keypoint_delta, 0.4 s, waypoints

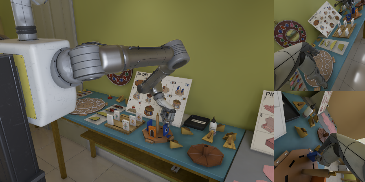R 150 568 1025, -17 95 -25, 81 -1 -58, 0, tips 17 40 133, 18 60 135, 7 49 68, -11 47 60. L -511 428 1328, 0 100 0, -91 0 -42, 104, tips 9 10 133, 25 -112 135, 6 -113 135, -11 -113 131. Base. Camera 650, -1 33 94, 100 3 0

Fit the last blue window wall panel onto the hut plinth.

R499516498500499499500499499t504534482i507464479m500500500r500500500 L500500500t500500500m500500500
